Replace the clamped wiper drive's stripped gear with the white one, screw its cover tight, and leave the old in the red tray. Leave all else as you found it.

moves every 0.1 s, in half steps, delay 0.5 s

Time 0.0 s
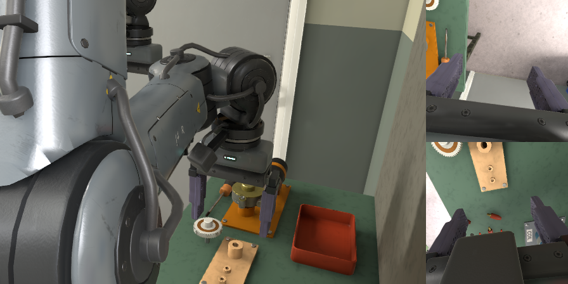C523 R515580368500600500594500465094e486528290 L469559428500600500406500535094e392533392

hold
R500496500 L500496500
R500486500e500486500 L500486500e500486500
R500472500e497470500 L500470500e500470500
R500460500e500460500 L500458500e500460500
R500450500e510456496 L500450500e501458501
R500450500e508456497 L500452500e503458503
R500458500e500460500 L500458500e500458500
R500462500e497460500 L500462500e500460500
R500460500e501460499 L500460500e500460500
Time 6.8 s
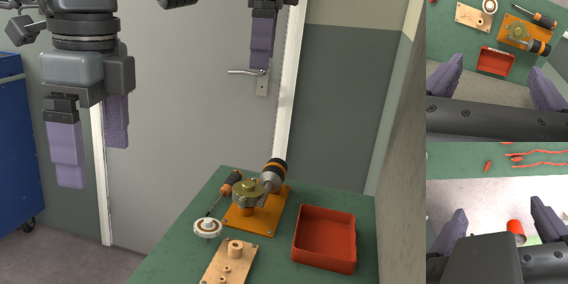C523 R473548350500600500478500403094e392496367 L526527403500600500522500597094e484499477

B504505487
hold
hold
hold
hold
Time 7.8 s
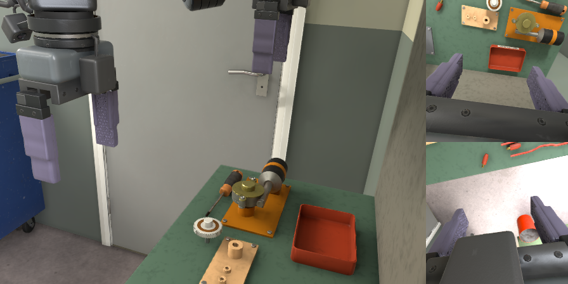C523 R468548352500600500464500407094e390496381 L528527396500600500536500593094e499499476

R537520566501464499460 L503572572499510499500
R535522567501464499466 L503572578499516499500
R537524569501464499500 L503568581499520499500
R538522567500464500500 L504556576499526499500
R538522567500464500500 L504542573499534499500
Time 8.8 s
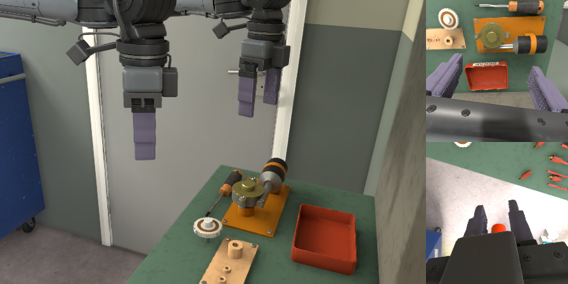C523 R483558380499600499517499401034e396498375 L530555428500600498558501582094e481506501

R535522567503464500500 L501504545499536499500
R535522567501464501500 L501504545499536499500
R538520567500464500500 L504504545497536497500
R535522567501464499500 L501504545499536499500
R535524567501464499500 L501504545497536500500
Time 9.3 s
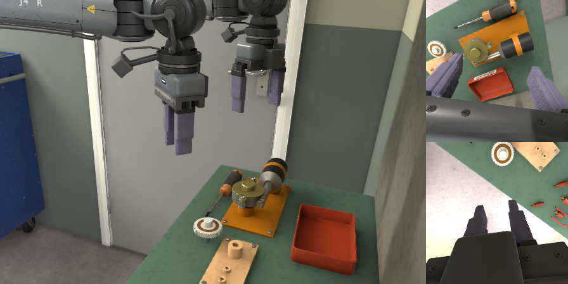C523 R494565401500600499553499415034e411503375 L531558444501600495584502553094e465505510

R535526567500464500500 L502504547496534499500
R537530563500466500500 L501504545497534497500
R529554553501472499500 L502502544500534497500
R522578541501478499500e531498552 L502502541499532499500
R510588521e524496548 L501502528499524499500
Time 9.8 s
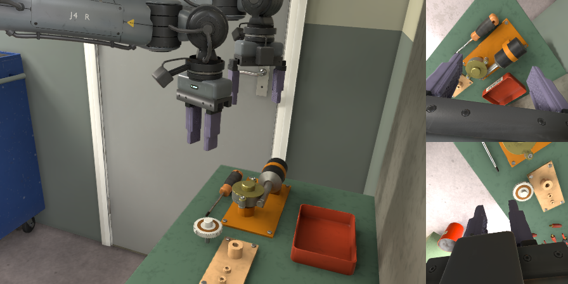C523 R503571418500600500577500436034e422506381 L531559455500600493597501524094e456504509

R503582506 L499502518500514500500
R499562499500500500500 L500502508500508500500
R499538499 L500500503500502500500
R500516500 L500500500
R501504499
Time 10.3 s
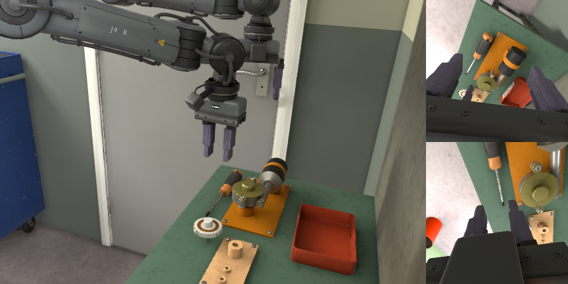C523 R512588433500600500591500458034e435506395 L531560468499599490600500491094e446501500

hold
hold
hold
Re500502489
Re504502479
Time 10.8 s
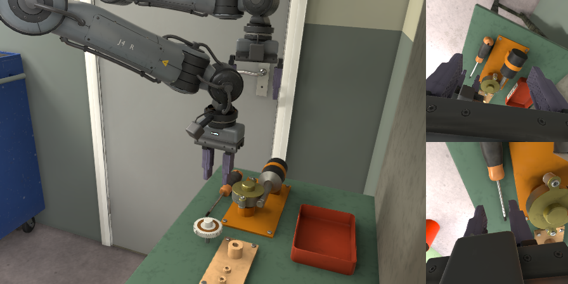C523 R511598433500600500591500459034e438505398 L531560469499599490599500488094e445501499

Re507502476
R500500500500500500488e508500477
R501506501e511500486
R504516501e514498494
R506532503
R509542503
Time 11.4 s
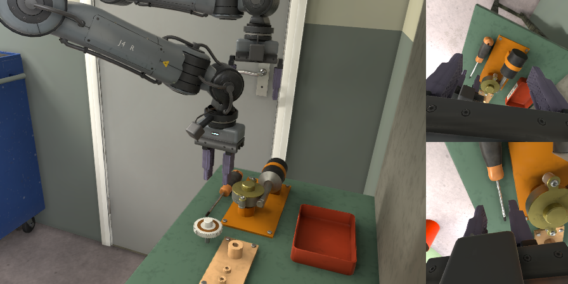C523 R511598433500600500591500458034e438506396 L531560469499599490599500488094e445501499

R509546503501500499500
R504542501
R500532500
R500520500
R500510500
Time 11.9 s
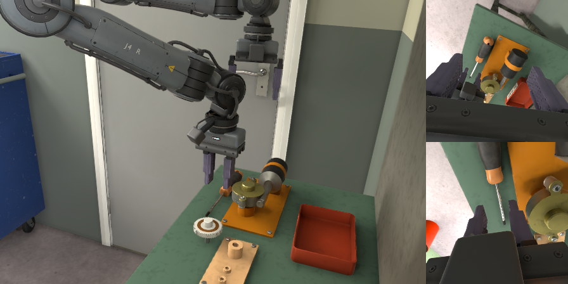C523 R512602433500600500591500458034e443505393 L531560469499599490599500488094e445501499

hold
hold
R500500500500500500478
R500500500
hold
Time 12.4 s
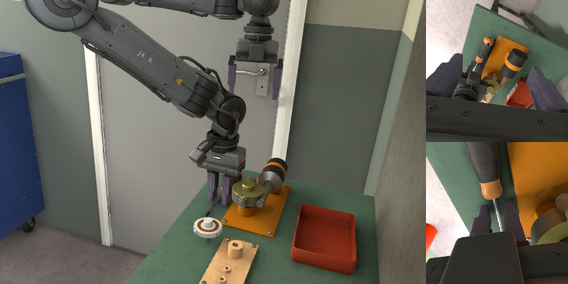C523 R513612434500600500591500458022e450504397 L531560469499599490599500488094e445501499

hold
hold
hold
hold
hold
R500488500
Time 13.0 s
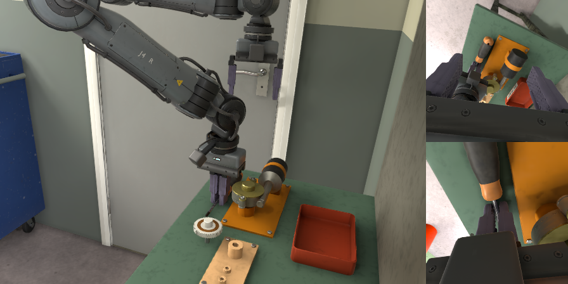C523 R513612434500600500591500458005e450504397 L531560469499599490599500488094e445501499

R500472500
R501454499503500497500
R503442497508502494500
R506448494517506488500
R508460491524508481500
R511466488526508478500
R510466487526508478500
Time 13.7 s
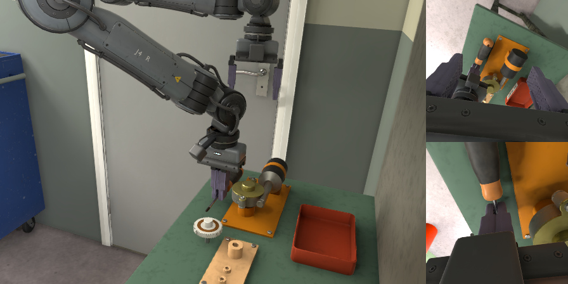C523 R514606434501600501591499458004e445505394 L531560469499599490599500488094e445501499

R511466488526508478500
R511466488526510478500
R511466488526510478500
R510466487528508480500e462492516 L500500497500500500464
R510466487529508478500 L498498490503496500500
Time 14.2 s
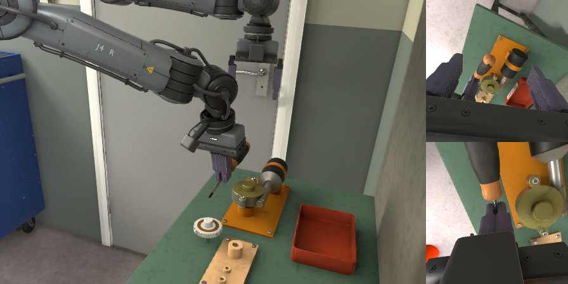C523 R515595432516597519588495453004e431506391 L531560469499599490599500488094e445501499

R510466487528508477500 L494498480504492499500
R510470487526508478500 L484496462506484500500
R511472486528510480500 L476496444508478500500
R510474484528510480500 L472496434510474501500
R510476484526508478500 L470496433507470501500
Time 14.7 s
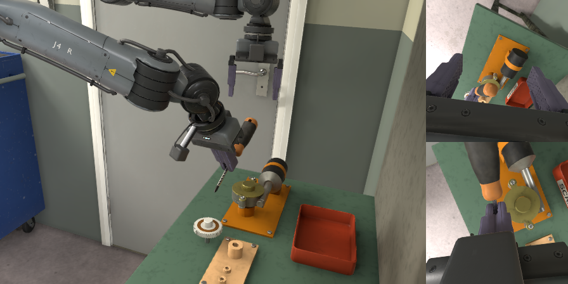C523 R518586428537584540582491443004e418505393 L531560468499600490599500489094e445501499

R510480481526508478500 L471496435504468501500
R511482480526508478500 L473498441503468500500
R510484481526508478500 L476500444501468501500
R510486481526508478500 L479500444500466500500
R510486479526508478500 L478500442500466500500
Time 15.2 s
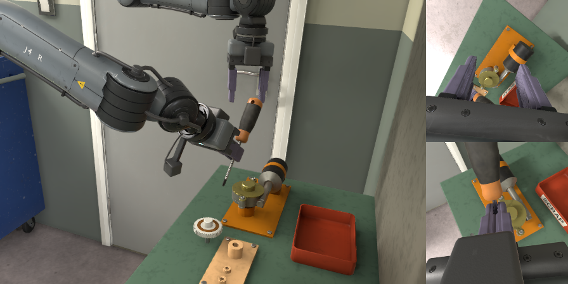C523 R521577424558558556574491433004e413504392 L525559453500600499599500511058e458503515

R508486480526508478500 L479500447499468501500
R507488479526508478500 L479500449499470501500
R507488481524508481500 L479498455500474500500
R505490486518506487500 L487498468500482500500
R503494491511504491500 L491500480499488501500
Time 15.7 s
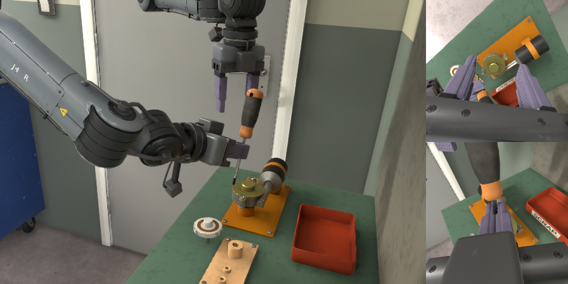C523 R524573419571532562567494426004e416505389 L518559439501600501592499539058e468505515

L496500490
hold
hold
hold
L506500491
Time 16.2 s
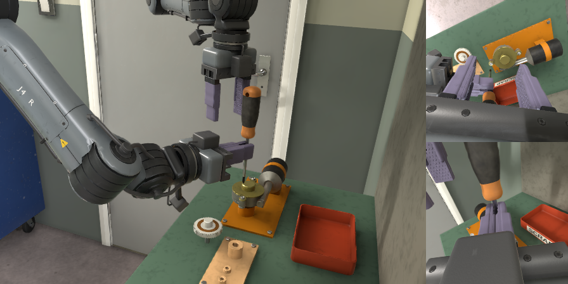C523 R525570414579506561561500421004e426506382 L513559427500600500580500561058e475506508

L512500481
L523500467500500497500
L532500456
L535498456
L529498461
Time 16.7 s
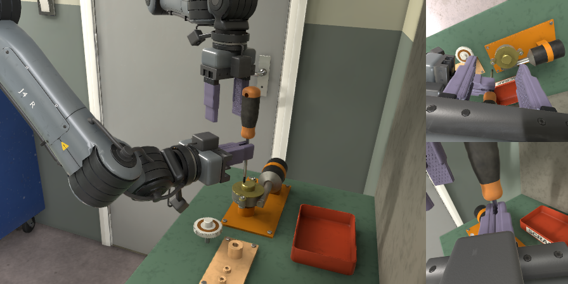C523 R525570414579505561561500421004e426506382 L513559426500600500579500561058e475506508

L522500471
L517500480
L508500489
hold
L499500501
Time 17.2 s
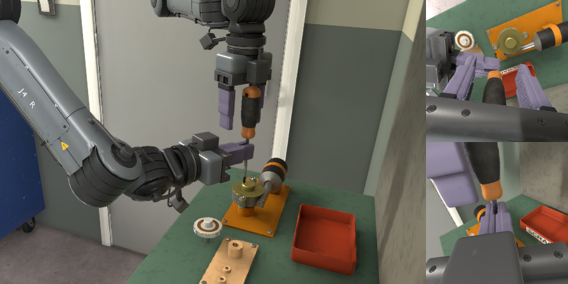C523 R525570414579505561561500421004e426506382 L521559415501600500579499561058e481506496

L499500501500500500460
L500500500500500500460
L500500500500500500460
hold
L500500500500500500460
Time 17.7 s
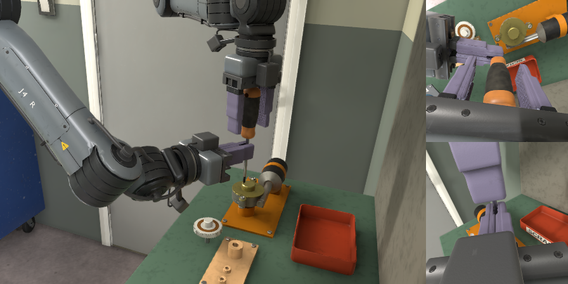C523 R525570414579505561561500421004e426506382 L524559412501600500579499561058e482506492

L500500500500500500466
hold
hold
hold
hold
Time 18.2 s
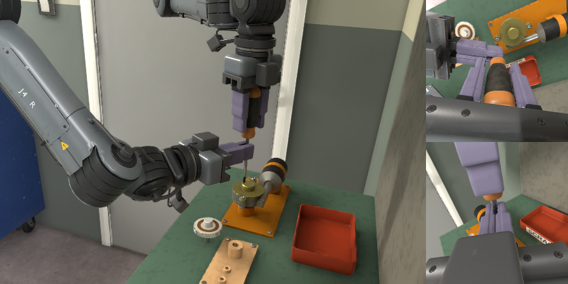C523 R525570414579505561561500421004e426506382 L524559412501600500579499561029e482506493

R500500500501500501530
hold
R501500499500500500500
hold
R500500500
hold
R494500497
R486498489
R470498477
R453498463499500501500e463496492
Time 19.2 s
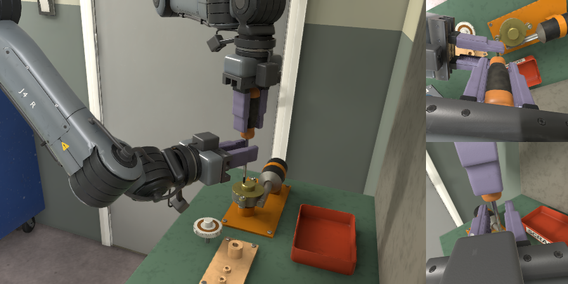C523 R525570414579505561561500421032e426506381 L524559412501600500579499561029e482506493

R448496464494500509540
R460496475488500516540
R473496488483500523540
R481496493479500527540
R484496496479500527540
